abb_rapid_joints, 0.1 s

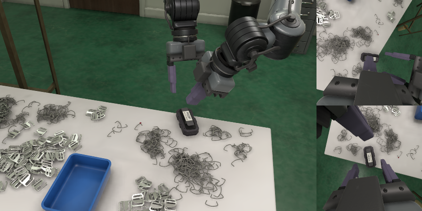R joints 6 -4 -28 88 6 -70 -3, 508 -10 110, 39 18 -90, 42 -91 0, 67. L joints 46 -8 7 30 -59 -71 -4, 587 18 133, -8 -45 -89, -87 -40 29, 0. Torso joints 538. Base. Camera 1202 76 613, -75 -18 -63, -24 97 1
T_ROB_R: MoveAbsJ [6.1,-3.8,-27.6,87.9,5.5,-69.8,-2.6], vmax, fine, tool0;
T_ROB_R: g_MoveTo 67.0;
T_ROB_L: MoveAbsJ [45.5,-7.9,6.7,30.0,-59.1,-70.5,-3.6], vmax, fine, tool0;
T_ROB_L: g_MoveTo 0.0;
Set_torso [538.0];
Set_base [0.0,0.0,0.0];

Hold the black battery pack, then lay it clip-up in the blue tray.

T_ROB_R: MoveAbsJ [6.1,-3.7,-27.7,88.7,5.6,-70.6,-2.6], vmax, fine, tool0;
T_ROB_L: MoveAbsJ [45.5,-8.1,7.2,31.0,-60.8,-71.4,-2.0], vmax, fine, tool0;
T_ROB_L: g_MoveTo 0.2;
Set_torso [513.3];
